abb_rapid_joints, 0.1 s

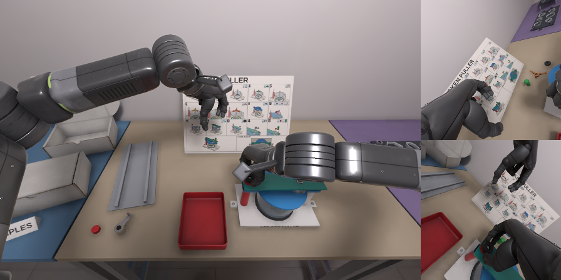R joints 87 43 -83 133 -126 82 -109, 392 -77 151, 5 2 -100, 94 34 5, 25, tips 15 27 125, 24 67 126, 6 66 125, -10 43 56, -22 42 51. L joints 101 31 -83 99 74 -70 42, 518 35 245, 5 -2 -100, -86 50 -5, 63, tips 15 -8 124, 24 -85 125, 7 -86 125, -10 -41 66, -22 -39 60. Torso joints 326. Base. Camera 86 7 545, 75 6 -66, 8 -100 0
T_ROB_R: MoveAbsJ [87.3,42.7,-82.6,133.2,-126.5,81.7,-108.8], vmax, fine, tool0;
T_ROB_R: g_MoveTo 25.0;
T_ROB_R: Set_thumb [14.7,27.0,124.6];
T_ROB_R: Set_index [23.8,67.5,125.7];
T_ROB_R: Set_middle [5.8,66.5,124.9];
T_ROB_R: Set_ring [-10.1,43.3,55.7];
T_ROB_R: Set_little [-21.8,41.8,50.9];
T_ROB_L: MoveAbsJ [100.6,31.1,-82.9,99.2,74.0,-69.7,41.8], vmax, fine, tool0;
T_ROB_L: g_MoveTo 62.5;
T_ROB_L: Set_thumb [15.2,-8.0,124.2];
T_ROB_L: Set_index [23.9,-85.5,125.2];
T_ROB_L: Set_middle [6.7,-85.6,125.4];
T_ROB_L: Set_ring [-10.0,-40.6,65.8];
T_ROB_L: Set_little [-21.7,-38.9,59.8];
Set_torso [326.0];
Set_base [0.0,0.0,0.0];

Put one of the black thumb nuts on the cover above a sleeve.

T_ROB_R: MoveAbsJ [87.5,42.8,-82.4,133.2,-126.1,81.8,-109.0], vmax, fine, tool0;
T_ROB_R: g_MoveTo 29.1;
T_ROB_R: Set_thumb [14.7,25.7,124.7];
T_ROB_R: Set_index [23.8,70.5,125.7];
T_ROB_R: Set_middle [5.8,69.5,124.9];
T_ROB_R: Set_ring [-10.3,43.6,55.5];
T_ROB_R: Set_little [-21.4,41.7,50.9];
T_ROB_L: g_MoveTo 62.8;
T_ROB_L: Set_thumb [14.4,-7.7,124.2];
T_ROB_L: Set_index [23.8,-85.3,125.2];
T_ROB_L: Set_middle [6.6,-85.5,125.5];
T_ROB_L: Set_ring [-10.0,-40.9,65.8];
T_ROB_L: Set_little [-21.2,-39.3,59.1];
Set_base [0.0,0.1,0.0];
